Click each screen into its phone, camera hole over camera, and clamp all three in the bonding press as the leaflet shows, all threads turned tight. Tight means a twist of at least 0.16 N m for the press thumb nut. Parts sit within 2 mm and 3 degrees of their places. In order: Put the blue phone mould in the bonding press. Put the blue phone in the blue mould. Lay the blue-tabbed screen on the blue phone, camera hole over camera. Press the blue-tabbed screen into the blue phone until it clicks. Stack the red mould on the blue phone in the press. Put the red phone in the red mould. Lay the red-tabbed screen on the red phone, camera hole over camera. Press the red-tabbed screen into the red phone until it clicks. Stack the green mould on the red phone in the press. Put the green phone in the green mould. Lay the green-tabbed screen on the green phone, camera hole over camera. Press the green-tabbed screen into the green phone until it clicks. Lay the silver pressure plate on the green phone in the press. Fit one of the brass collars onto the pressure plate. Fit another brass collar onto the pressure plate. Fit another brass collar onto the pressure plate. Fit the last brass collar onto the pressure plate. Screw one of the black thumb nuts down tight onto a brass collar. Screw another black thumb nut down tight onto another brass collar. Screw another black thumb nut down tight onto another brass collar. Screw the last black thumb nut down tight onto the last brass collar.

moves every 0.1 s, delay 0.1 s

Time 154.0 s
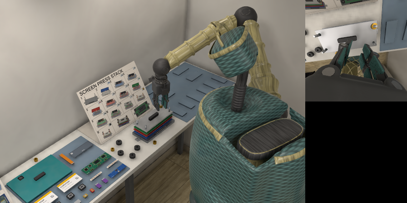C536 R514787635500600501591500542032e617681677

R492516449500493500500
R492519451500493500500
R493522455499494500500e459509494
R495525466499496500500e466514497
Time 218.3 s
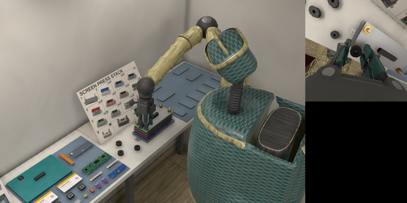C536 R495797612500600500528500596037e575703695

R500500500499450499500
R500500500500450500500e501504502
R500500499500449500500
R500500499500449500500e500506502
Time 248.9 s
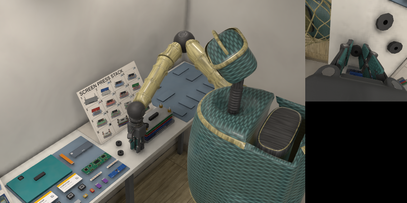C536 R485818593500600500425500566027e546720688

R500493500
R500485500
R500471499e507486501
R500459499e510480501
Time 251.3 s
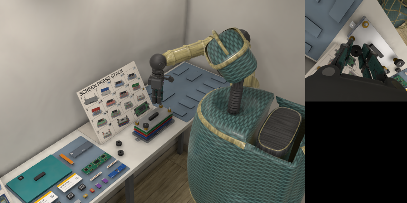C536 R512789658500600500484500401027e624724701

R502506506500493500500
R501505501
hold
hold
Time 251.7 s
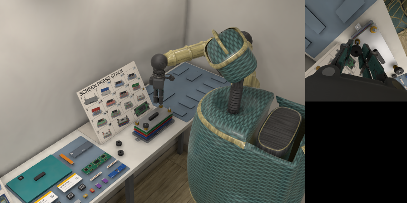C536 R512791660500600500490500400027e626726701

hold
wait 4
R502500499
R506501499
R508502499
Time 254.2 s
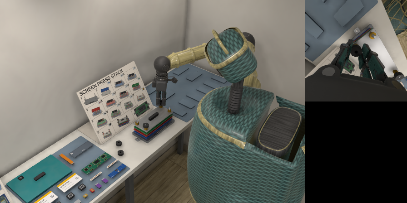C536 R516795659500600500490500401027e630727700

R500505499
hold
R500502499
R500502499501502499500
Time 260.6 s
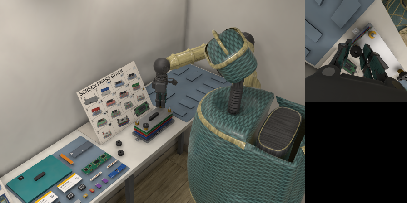C536 R516797659500600500486500401029e629727700

hold
hold
hold
R500499499500513500500
R500499499500526500500e501502500
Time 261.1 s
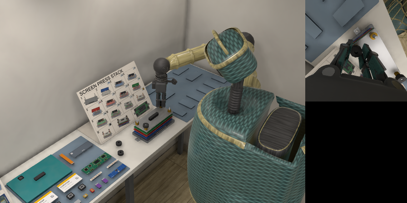C536 R516797659500600500488500401028e629727700

R500499499501538500500
R500499499501546500500
R500499499501549500500
R500499499501550500500e499503500
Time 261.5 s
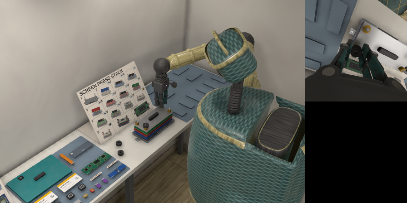C536 R516797659500600500434500425028e629727700

R500499499501551500500
R500499499501551500500
R500499499501550499500
R500499499501550499500
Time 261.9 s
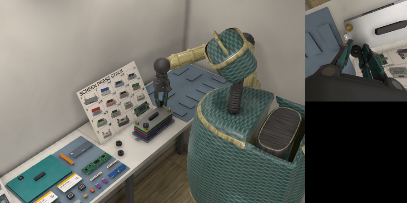C536 R516797659500600500400500491028e629727700

R500499499501550499500
R500499499501551499500e499501501
R500499499501551499500
R500499499500551499500
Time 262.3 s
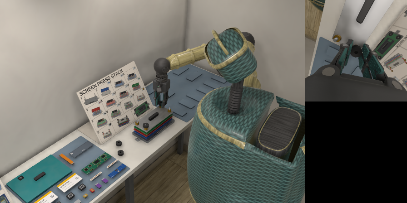C536 R516797659500600500422500563028e629727700

R500499499500550499500
R500499499500550499500
R500499499500551500500e498501499
R500499499500551500500
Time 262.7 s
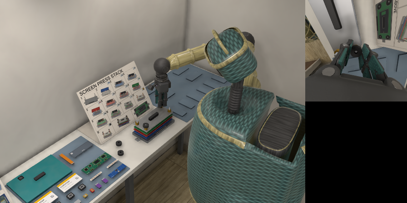C536 R516797659500600500477500597028e629726700

R500499499500550499500
R500499499500550499500e497500500
R500499499500551500500
R500499499501551500500
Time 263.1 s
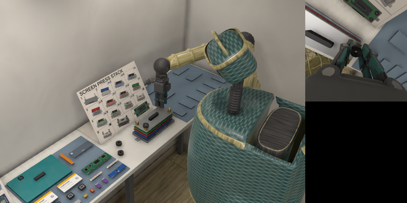C536 R516797659500600500558500581028e629727700

R500499499501550499500
R500499499500550500500e500502500
R500499499501550500500
R500499499501551499500
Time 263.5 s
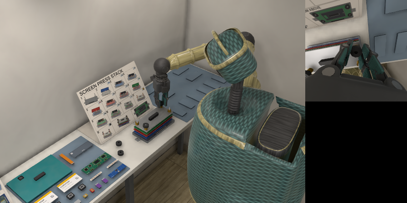C536 R516797659499600500598501518028e629727700

R500498499500550499500
R500498499501543499500
R500498499501533499510e499501501
R500499499500511499509
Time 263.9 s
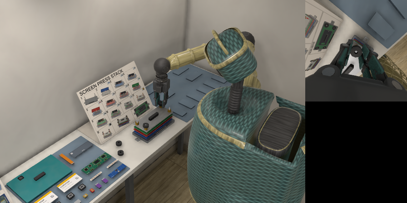C536 R516797659500600500588500452028e629726700

R500499499500486499500
R500500500500466500500
R499500500500455500500
R500500499500450500500
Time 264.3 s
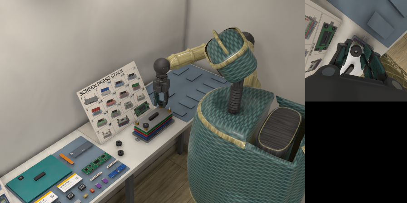C536 R516797659500600500595500469037e629726700

R500500499500450500500e500503500
R500500499499450500500
R500500500499450500500
R500499500500449500500
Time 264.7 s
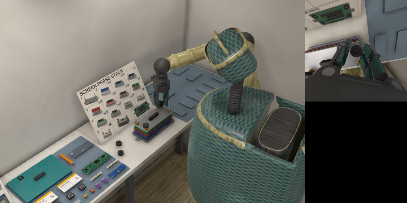C536 R516797659500600500591500542037e629727700

R500499499500449500500
R499499499500450500500e499502500
R500500500500450500500
R500500500500449500500
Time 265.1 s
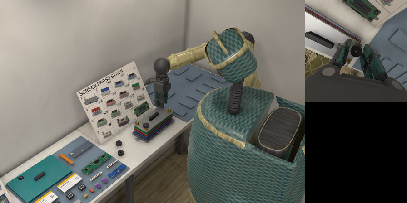C536 R516797659500600500527500596037e629727700

R500499499500450500500
R500500499499450500500e500502500
R500500499499449500500
R500500500500449500500
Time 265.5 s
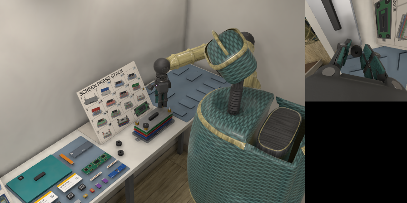C536 R516797659500600500453500588037e629727700

R500500500500450500500
R499499499500450500500e498502500
R499499499500450500500
R500500500500450500500
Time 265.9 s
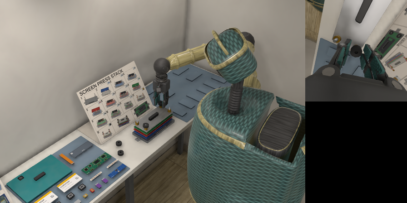C536 R516797659500600500409500541037e629727700

R500500500500450500500
R500500499499449500500e500502500
R500499499499449500500
R500500500500450500500
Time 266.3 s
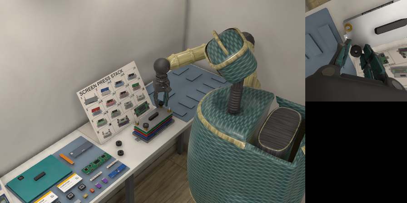C536 R516797659500600500409500457037e629727700

R500500499500450500500
R500499499500449500500e500501500
R500499499500455500500
R500500500500464500480
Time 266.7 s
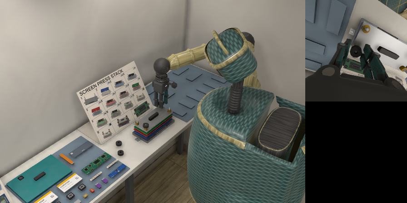C536 R516797659500600500463500407037e629727700

R499500500500477500500
R499500499500490500500
R500499499
hold
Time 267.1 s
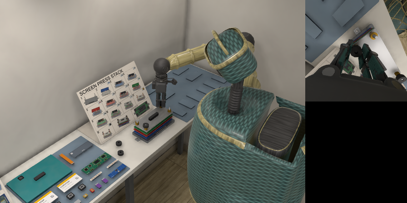C536 R516797659500600500491500400027e629727700

hold
hold
R500499499500503500500
R500499499500513500500
R500499499500525500500e500503500
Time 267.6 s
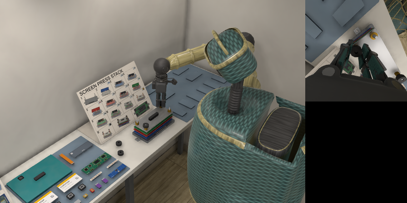C536 R516797659500600500489500401027e629727700

R500499499500537500500
R500499499501546500500
R500499499501549500500
R500499499500550500500
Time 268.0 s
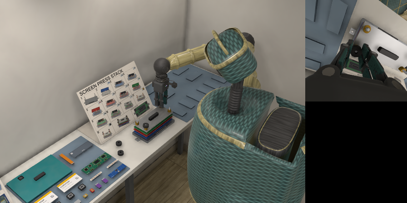C536 R516797659500600500441500419027e629727700

R500499499500550499500e498501500
R500499499501550499500
R500499499501551500500
R500499499500551499500
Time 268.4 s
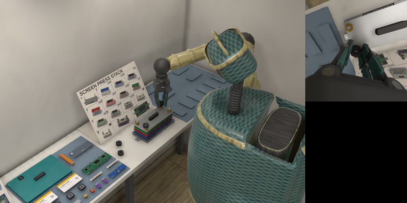C536 R516797659500600500402500482027e629727700

R500499499500551499500e497501500
R500499499501550499500
R500499499500550499500
R500499499500551500500
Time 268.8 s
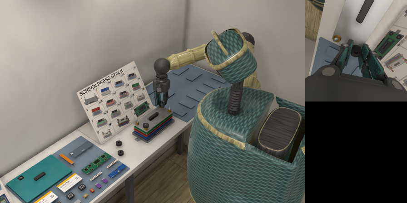C536 R516797659500600500416500555026e629727700

R500499499501551500500e498501500
R499499499500550499500
R499499499500550500500
R500499499501551500500
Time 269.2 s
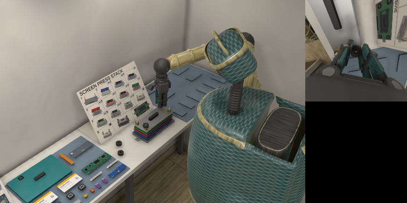C536 R516797659500600500477500597026e629727700

R500499499501551500500e499502500
R500499499501550500500
R500499499501550500500
R500499499501551500500
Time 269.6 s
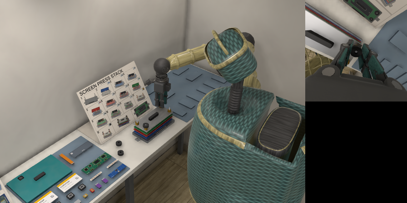C536 R516797659500600500550500586026e629727700

R500499499501551499500
R500499500501550499500e497499500
R500498499501550499500
R500498500501551499500
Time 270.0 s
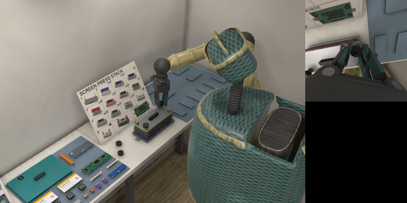C536 R516797659499600500596501528026e629727700

R500498500501550499500e499501501
R500498499501543499500
R500498499500533499510
R500499499500511499500
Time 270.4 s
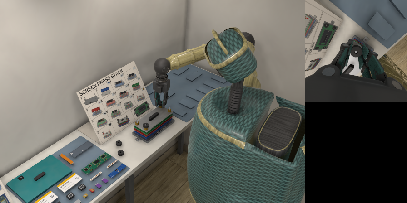C536 R516797659499600500590501457026e629727700

R500499499500486499500
R499500500500466500500
R499500500500455500500
R500500500500451500500e499502500
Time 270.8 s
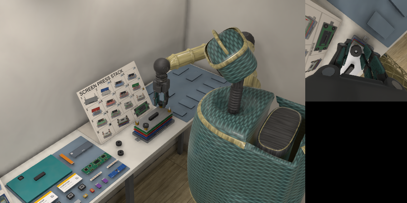C536 R516797659500600500595500469037e629726700

R500500499500450500500
R500500499500449500500
R500500499500449500500
R500500499500450500500e500502500
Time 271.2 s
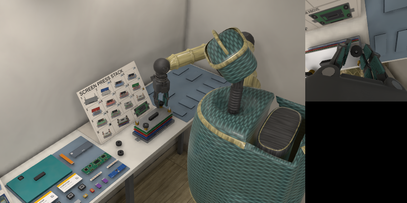C536 R516797659500600500591500542037e628726700

R500500500500450500500
R500500500499449500500
R500499500499449500500
R500499499500450500500e500502500
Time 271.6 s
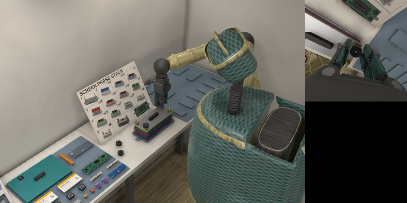C536 R516797659500600500527500596037e629726700

R500499499500450500500
R500500499500450500500
R500500500500450500500
R500500499500450500500e499503500
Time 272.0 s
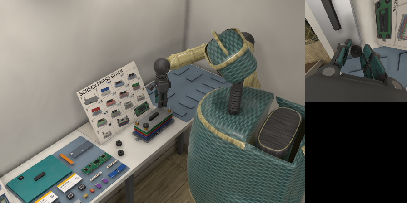C536 R516797659500600500462500593037e629727700

R500499499499449500500
R500500500499449500500
R500500500500450500500
R499499499500450500500
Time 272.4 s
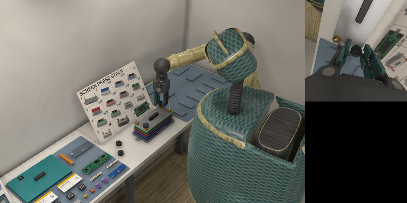C536 R516797659500600500409500540037e629727700

R499499499500449500500e498502500
R500500500500450500500
R501500500500450500500
R500499499500450500500
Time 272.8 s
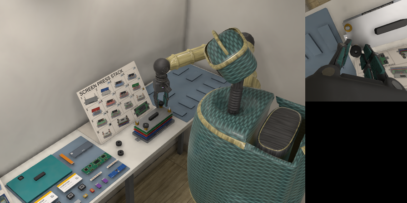C536 R516797659500600500406500467037e629728700

R499499499500450500500
R499500499500450500500e498503500
R500500499500455500500
R501500500500463499480
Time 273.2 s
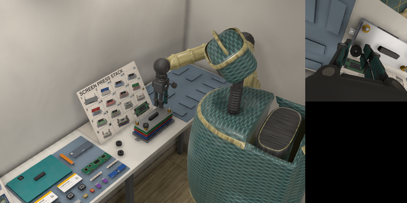C536 R516797659500600500454500411037e629727700

R500499500500477500500
R499499499500491500500
R500500499500498500500
hold
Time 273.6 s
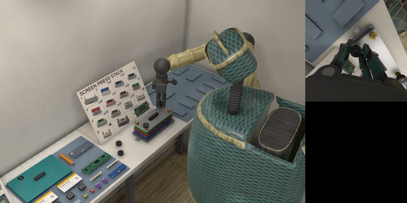C536 R516797659500600500490500401029e629727700

hold
R499500499500512500500
R499500499500526500500
R499500499500538500500
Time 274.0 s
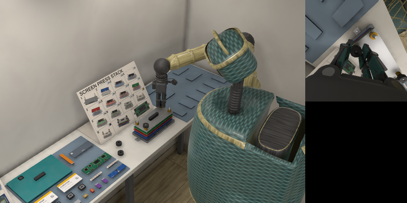C536 R516797659500600500478500402028e629727700

R499500499500546500500e499502500
R499500499500550500500
R499499499500551500500
R499499499501551500500
